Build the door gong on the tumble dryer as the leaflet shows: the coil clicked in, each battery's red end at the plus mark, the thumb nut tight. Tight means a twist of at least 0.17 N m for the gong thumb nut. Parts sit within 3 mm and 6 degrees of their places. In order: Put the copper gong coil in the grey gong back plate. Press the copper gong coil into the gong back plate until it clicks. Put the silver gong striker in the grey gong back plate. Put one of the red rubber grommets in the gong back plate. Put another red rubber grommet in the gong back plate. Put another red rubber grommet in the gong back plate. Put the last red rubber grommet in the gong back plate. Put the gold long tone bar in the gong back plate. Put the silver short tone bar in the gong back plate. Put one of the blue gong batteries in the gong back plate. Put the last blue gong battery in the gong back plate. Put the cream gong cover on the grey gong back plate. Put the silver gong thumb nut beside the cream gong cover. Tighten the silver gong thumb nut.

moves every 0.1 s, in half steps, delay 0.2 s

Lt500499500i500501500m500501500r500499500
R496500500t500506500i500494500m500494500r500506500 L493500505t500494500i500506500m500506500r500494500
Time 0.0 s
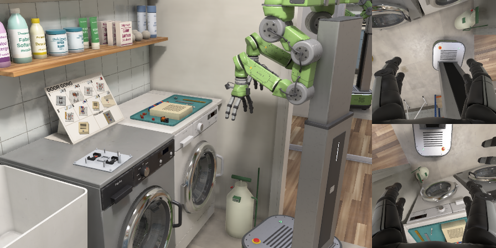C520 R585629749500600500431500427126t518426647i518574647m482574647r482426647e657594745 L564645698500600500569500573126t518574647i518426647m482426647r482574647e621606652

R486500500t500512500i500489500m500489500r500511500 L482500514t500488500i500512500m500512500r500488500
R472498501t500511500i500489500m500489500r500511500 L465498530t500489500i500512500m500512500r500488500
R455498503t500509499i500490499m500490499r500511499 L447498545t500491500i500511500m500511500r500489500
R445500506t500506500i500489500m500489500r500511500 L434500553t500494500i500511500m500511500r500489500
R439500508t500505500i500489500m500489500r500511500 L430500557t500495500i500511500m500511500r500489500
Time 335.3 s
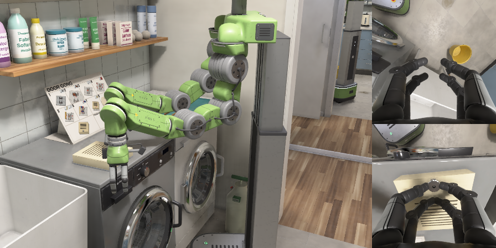C520 R424665632494600504448500414016t517484646i518516645m482506645r482497646e490622672 L445655533502600491514491401025t518520646i518480647m482480646r482520646e503617583

R505498507500526500500
hold
hold
hold
Rt503532481i499456470
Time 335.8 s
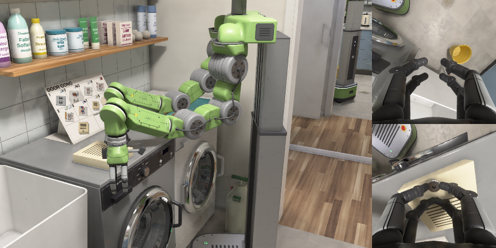C520 R425665633495600505428500431016t516485645i518517645m482506645r482497646e490622672 L445655533502600491514491401025t518520646i518480647m482480646r482520646e503617583

hold
Ri499456470
Ri499456469
Ri498456469
Ri498456470
Rt501527486i499462478m500463473r500538471
Rt500511496i499484494m500484492r500517492
Rt500499500i500500501m500500501r500500501
Ri500501500m500501500r500499500
R502500502t501498499i500501499m500501499r500499499
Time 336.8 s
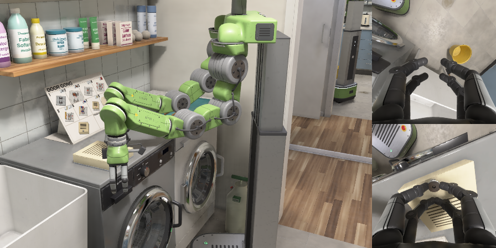C520 R425664633495600505428500431017t517484646i518517645m482506646r482496646e490622672 L445655533502600491514491401025t518520646i518480647m482480646r482520646e503617583

Rt500498500i500501500m500501499r500499499
Rt500495500i500504500m500505500r500495499
Rt501488501i500512501m500517501r500484500
Ri500513500m500518500r500479500
Rt501494500i500509500m500514500
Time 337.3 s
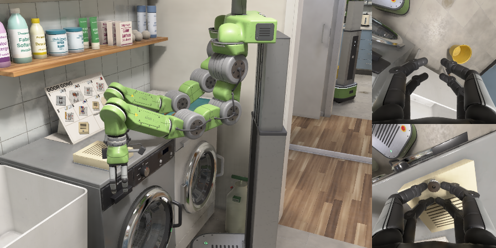C520 R425665633495600505427500431027t518479646i518521646m482511646r482492646e490622672 L445655533502600491514491401025t518520646i518480647m482480646r482520646e503617583

Ri500504500m500507500
Rt500502500i500500501
Ri500498500
Ri500497500m500501500
Ri500497500
hold
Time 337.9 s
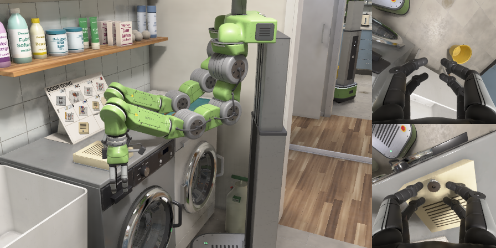C520 R425665633495600505427500431042t519472646i518530646m482527646r482472646e490622672 L445655533502600491514491401025t518520646i518480647m482480646r482520646e503617583

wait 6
R504496502i500500501
R504484502
R502466502
R502444502
R502428502i500499499
R502420502
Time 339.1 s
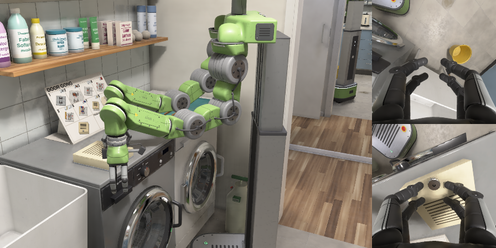C520 R425661633495600505427500431041t519472646i518529647m482528646r482472646e489621672 L445655533502600491514491401025t518520646i518480647m482480646r482520646e503617583

R504420502
R504436502
R504456502
R502476502
R502490502
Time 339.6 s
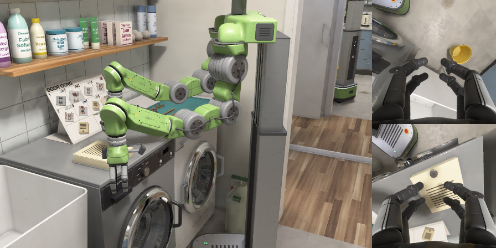C520 R425643633495600505427500431040t519472646i518528646m482528646r482472646e487609671 L445655533502600491514491401025t518520646i518480647m482480646r482520646e503617583

hold
hold
hold
hold
hold
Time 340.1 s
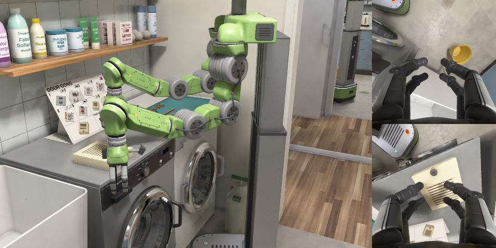C520 R425640633495600505427500431040t519472646i518528646m482528646r482472646e487606670 L445655533502600491514491401025t518520646i518480647m482480646r482520646e503617583

hold
hold
hold
hold
hold
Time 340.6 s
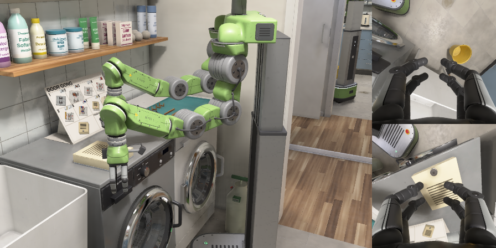C520 R425640633495600505427500431040t519472646i518528646m482528646r482472646e487606670 L445655533502600491514491401025t518520646i518480647m482480646r482520646e503617583

done
